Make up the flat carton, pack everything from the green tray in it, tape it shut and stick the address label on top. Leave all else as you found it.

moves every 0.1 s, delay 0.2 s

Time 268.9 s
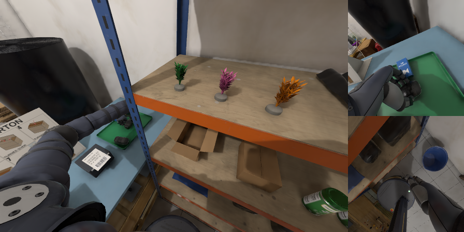C543 R598650214417547529547588492030t556604574i527644597m504653602r482645597l460622585e616535166 L424648397511598516598493480036t516479624i521429625m505428623r487428622l473429609e404587315 E517543

L500513500
L500506500e497496499
L500497499498501497500
L498483499499503497500t500493499i500506499m500499501l500501500
L497469497499505498500t500493499
L497465492499510499500t500495500i500504500m500502500r500501500l500502500
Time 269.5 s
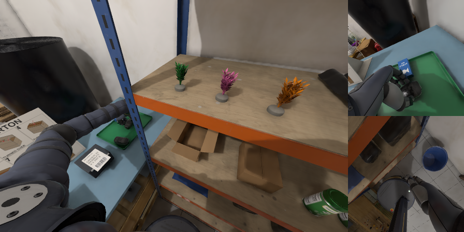C543 R598650213417547529547588492030t556604574i527644597m504653602r482645597l460622585e616535164 L424646395512598514597491478035t516478624i521430625m504425625r487429622l473429609e404585313 E517543

L497469488499515499500t500495500i500503500m500502500r500501500l500502500
L496478490499513499500t499499501i500502501m500504500r500505500l500505500
L497490496499506499500t499499501i500503501m500504500r500505500l500505500
Lt499498501i500503501m500504501r500505500l500505500
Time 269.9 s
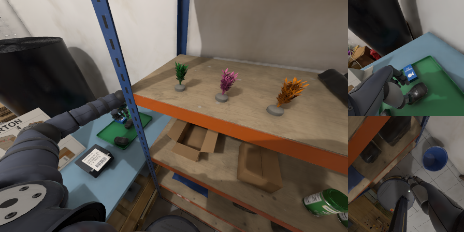C543 R598650214417547529547588492030t556604574i527644597m504653602r482645597l460622585e616535165 L423634393515598511593490465024t516471624i521436625m504427625r487431622l473431609e396579310 E517543

Lt500497500i500505500m500504500r500505500l500505500
L501500500t500495500i500506500m500505500r500505500l500505500
Lt500495500i500506500m500506500r500506500l500505500
Lt500496500i500506500m500505500r500506500l500505500
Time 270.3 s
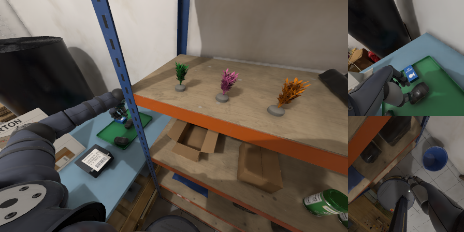C543 R598650213417547529547588492030t556604574i527644597m504653602r482645597l460622585e616535164 L423631391517598510591488460016t515468624i521440626m504433625r487438622l473438609e394578308 E517543

Lt500495500i500506500m500505500r500506500l500505500
R500500500 L500500500t500495500m500505500r500506500l500505500
Lt500506500i500493500m500499500r500493500l500493500
L499497499500497500500t500516500i500481499m500489500r500481500l500486500
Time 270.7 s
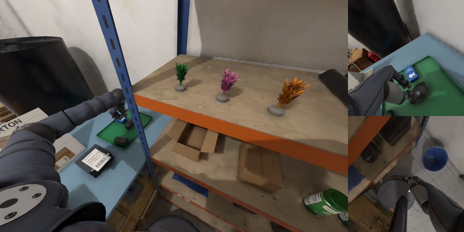C543 R598650213417547529547588492030t556604574i527644597m504653602r482645597l460622585e617535164 L423631391517598510591488460004t515462625i521447626m504439625r487445622l472445609e394578308 E517543

L498494498501494501500t500523500i500476500m500485500r500477500l500476500
L498491498501490501500t500520500i500478500m500481500r501485500l500480500
L497490497501488500500i500487500r500488499
L497491498501489500500l500493499
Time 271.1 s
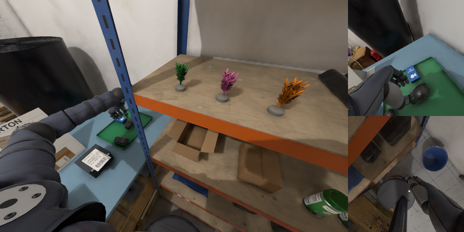C543 R598650213417547529547588492030t556604574i527644597m504653602r482645597l460622585e617535164 L422629391515598512593490466037t515479625i521428626m504428626r487426622l472426610e394578308 E517543

L498494498500493500500r500496500
L499497499500497500500
hold
hold
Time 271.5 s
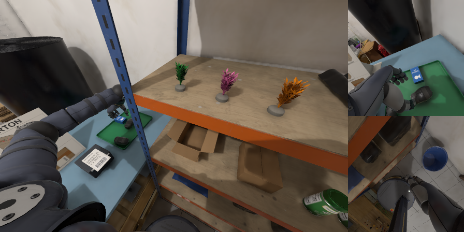C543 R598650213417547529547588492030t556604574i527644597m504653602r482645597l460622585e616535164 L421626390514598514597490479054t515488625i521419626m504418625r487418621l472416609e395577310 E517543

L501501500
L502508502
L502516504500499500500
L504525507
L504531509500499501500
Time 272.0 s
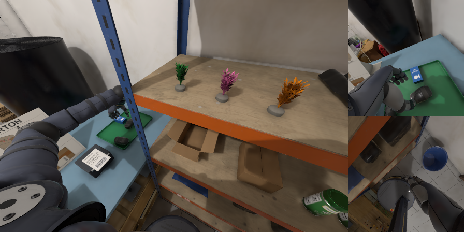C543 R598650213417547529547588492030t556604574i527644597m504653602r482645597l460622585e616535164 L422628391514598515597490479055t515488625i521418626m504418625r488418622l472416609e396578310 E517543

L505533508500498500500
L504531507
L503527504
L501522502
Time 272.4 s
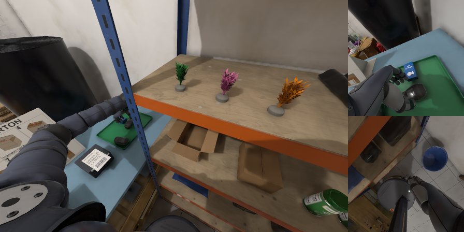C543 R598650213417547529547588492030t556604574i527644597m504653602r482645597l460622585e616535164 L423641394513598515598490482055t515488625i521418626m504418625r488418622l472416609e401584312 E517543

L500517500e504503502
L500512500
L499508500
Li500497500
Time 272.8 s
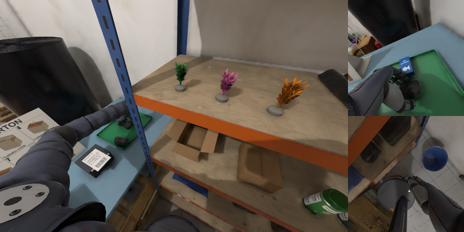C543 R598650214417547529547588492030t556604574i527644597m504653602r482645597l460622585e616535165 L424650395513598515598490482054t515488625i521421626m504418625r488418622l472416609e404587314 E517543

hold
Li500496499
Lt500496500i500504500m500504500r500504500l500506500
Lt500495500i500505500m500505500r500505500l500507500
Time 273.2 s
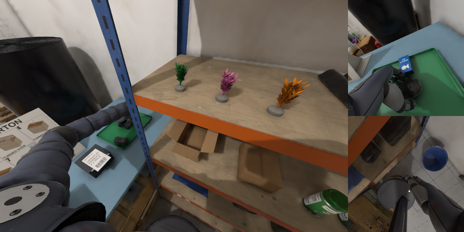C543 R598650214417547529547588492030t556604574i527644597m504653602r482645597l460622585e617535165 L424651395513598515598490482054t515488625i521420626m504418625r488418622l472416609e404588313 E517543

Lt500495500m500505500r500505500l500507500
Lt500496500i500506500m500505500r500505500l500507500
L501500500500500500500t500501500i500506500m500505500r500505500l501507500
Li500506500m500505500r500505500l501506500
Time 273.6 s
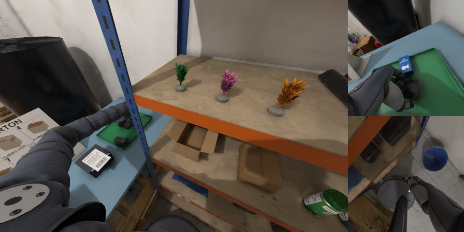C543 R598650213417547529547588492030t556604574i527644597m504653602r482645597l460622585e617535164 L424652395513598515598490482045t515484625i521425626m504423625r488423622l472424609e404588313 E517543

Li500501500m500505500r500506500l500505500
Lm500505500r500506500l500505500
Lm500505500r500506500l500505500
Lt500497500i500502500m500500499r500501500l500501500
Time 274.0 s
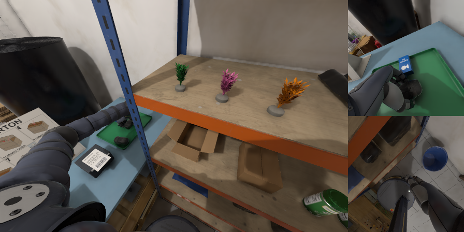C543 R598650213417547529547588492030t556604574i527644597m504653602r482645597l460622585e617535164 L424652395513598515598490482041t515486625i521429626m504429625r488430622l472431609e404588313 E517543

Lt500488498i500506498m500500499r500502499
Lt500479497i500510498m500502499r500503499
Lt501476495i500512497m500506499r500504499
Lm500506498
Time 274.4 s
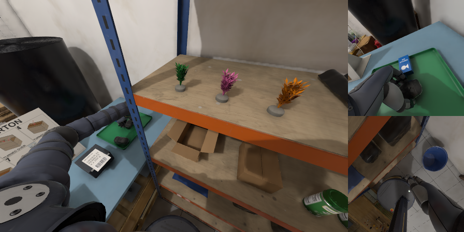C543 R598650213417547529547588492030t556604574i527644597m504653602r482645597l460622585e617535164 L424652395513598515598490482039t516484625i521431625m504430625r487432622l472433609e404588313 E517543

Lt500477495i499513497m500507498l500502500
Lr501505499
hold
hold
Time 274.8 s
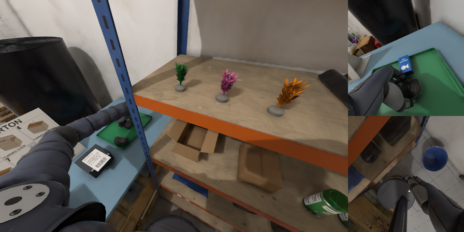C543 R598650213417547529547588492030t556604574i527644597m504653602r482645597l460622585e617535164 L424652395513598515598490482037t516483624i521431625m504431625r487432622l472434609e404588313 E517543

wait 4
L500491500
L500481500
L499471499500502500500
L498466496499505500500
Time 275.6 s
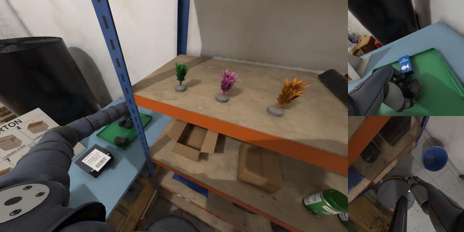C543 R598650213417547529547588492030t556604574i527644597m504653602r482645597l460622585e617535164 L424651395513598515598490482037t516483625i520431625m504431625r488432622l472434609e404587313 E517543

L497466493499510500500
L496470490498515499500
L495473488498518499500
L495473488498518499500t498477495m501507498l501501500
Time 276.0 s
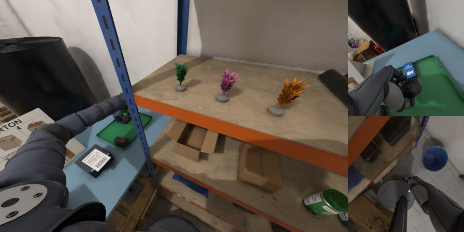C543 R598650213417547529547588492030t556604574i527644597m504653602r482645597l460622585e617535164 L423637393514598513596490474037t516483625i520431625m504431625r488433622l472435609e399582311 E517543

L495473487498518499500
L495472488498518499500
L495472488498518499500
L495473488498518499500
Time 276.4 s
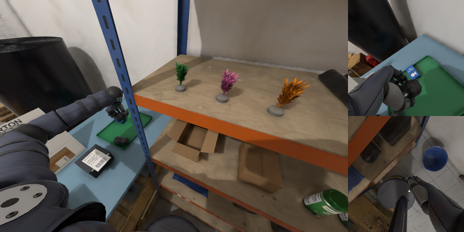C543 R598650213417547529547588492030t556604574i527644597m504653602r482645597l460622585e617535164 L421625388518598506585488449037t516483625i520431625m504431625r488433622l472435609e390575304 E517543

L496472488498518499500
L496473488498518499500
L494475486497518499500
L493477483497518499500
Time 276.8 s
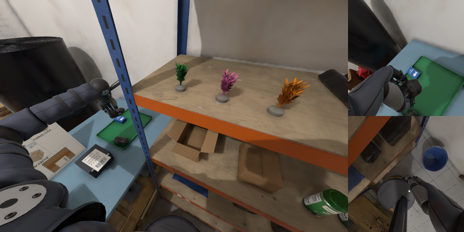C543 R598650213417547529547588492030t556604574i527644597m504653602r482645597l460622585e617535164 L419613382519598498568485428037t516483625i520431625m504431625r488432622l473435609e383568297 E517543

L492480478498518499500
L490485472498518499500
L488491466498518499500
L486495461498518499500e486474458
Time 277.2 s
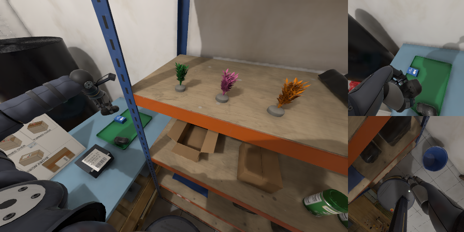C543 R598650213417547529547588492030t556604574i527644597m504653602r482645597l460622585e617535164 L417603374518598489545482413037t516483625i520431625m504431625r488432622l473434609e377560288 E517543

L485497458498518499500
L485497458498518498500
L485498457497518499500
L485499457497518499500
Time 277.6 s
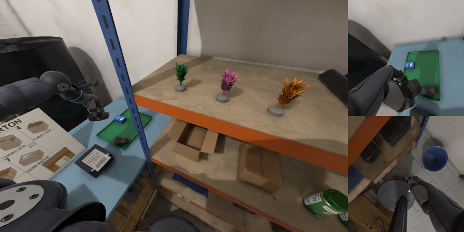C543 R598650213417547529547588492030t556604574i527644597m504653602r482645597l460622585e617535164 L411600359516597482522479405037t516483625i520431625m504431625r488432622l473435609e372549270 E517543

L485499458498518499500
L485498458498518499500
L485498457497518499500e504496463
L485498457497518499500e505500464
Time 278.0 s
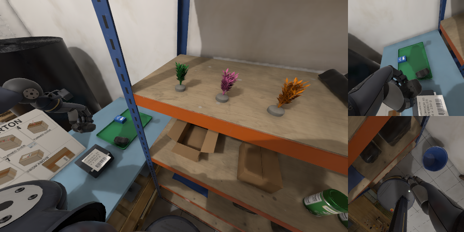C543 R598650213417547529547588492030t556604574i527644597m504653602r482645597l460622585e617535164 L404600338510596475492476403037t516483625i520431625m504431625r488432622l473435609e371540251 E517543

L485498457498518499500e506503464
L485498457498518499500
L485499457497518499500
L485499458497518500500
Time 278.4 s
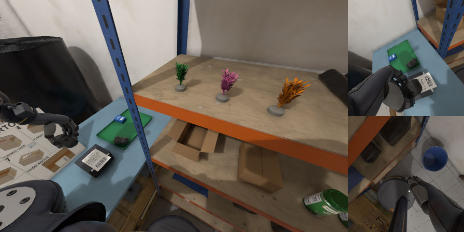C543 R598650213417547529547588492030t556604574i527644597m504653602r482645597l460622585e617535164 L398599321505595471469473409037t516483625i520431625m504431625r488432622l473435609e374539234 E517543

L488499466497515500500
L492499476498510500500
L495499488499505500500
L498499497499502500500
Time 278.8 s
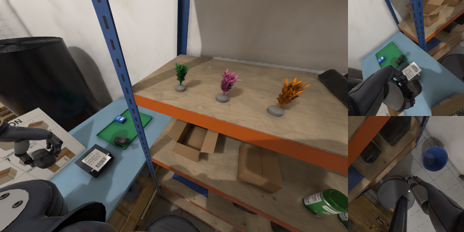C543 R598650214417547529547588492030t556604574i527644597m504653602r482645597l460622585e617535165 L391599301497595468443472423037t516483625i520431625m504431625r488432622l473435609e378540221 E517543

hold
hold
B499500500
B493500500
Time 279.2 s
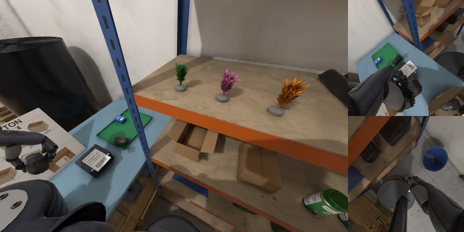C543 R598650213417547529547588492030t556604574i527644597m504653602r482645597l460622585e617535164 L390598298496594467440471426037t516483625i520431625m504431625r488432622l473435609e378540219 E517543

B482500500
B470500500
B459500500
B449500500
